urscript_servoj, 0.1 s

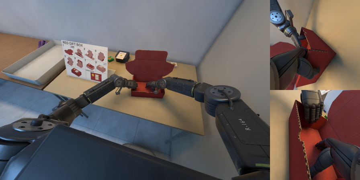R joints 75 8 -118 55 106 -21 -16, 587 22 795, 0 -1 -100, 56 83 0, 81, tips 13 -10 103, 18 89 104, 4 88 105, -10 90 102, -24 88 86. L joints 27 37 -41 90 58 -46 -61, 555 167 819, 46 11 -88, -23 97 0, 9, tips 13 -30 103, 18 -52 105, 2 -52 105, -10 -53 102, -24 -50 91. Torso joints 762. Base. Head 16 54. Camera 116 19 1423, 56 16 -81, 28 -96 0
servoj([1.3004, 0.1459, -2.0512, 0.9563, 1.8419, -0.3653, -0.2841]) # right
rq_move(0) # right
set_thumb([0.013, -0.010, 0.103]) # right
set_index([0.018, 0.089, 0.104]) # right
set_middle([0.004, 0.088, 0.105]) # right
set_ring([-0.010, 0.090, 0.102]) # right
set_little([-0.024, 0.088, 0.086]) # right
servoj([0.4689, 0.6436, -0.7113, 1.5648, 1.0110, -0.7983, -1.0563]) # left
rq_move(226) # left
set_thumb([0.013, -0.030, 0.103]) # left
set_index([0.018, -0.052, 0.105]) # left
set_middle([0.002, -0.052, 0.105]) # left
set_ring([-0.010, -0.053, 0.102]) # left
set_little([-0.024, -0.050, 0.091]) # left
set_torso([0.762])
set_base([0.000, 0.000, 0.0000])
set_head([0.2828, 0.9456])

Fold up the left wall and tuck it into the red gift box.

servoj([1.2606, 0.0959, -2.0340, 0.8482, 1.8760, -0.4505, -0.3390]) # right
set_thumb([0.013, -0.011, 0.103]) # right
set_index([0.018, 0.088, 0.105]) # right
set_middle([-0.003, 0.098, 0.105]) # right
set_ring([-0.010, 0.089, 0.102]) # right
set_little([-0.023, 0.087, 0.087]) # right
servoj([0.4750, 0.6422, -0.7109, 1.5647, 1.0120, -0.8071, -1.0505]) # left
rq_move(255) # left
set_thumb([0.017, -0.057, 0.089]) # left
set_index([0.017, -0.036, 0.099]) # left
set_middle([0.004, -0.038, 0.100]) # left
set_ring([-0.010, -0.050, 0.101]) # left
set_little([-0.023, -0.048, 0.091]) # left
set_torso([0.761])
set_base([0.000, 0.000, -0.0001])
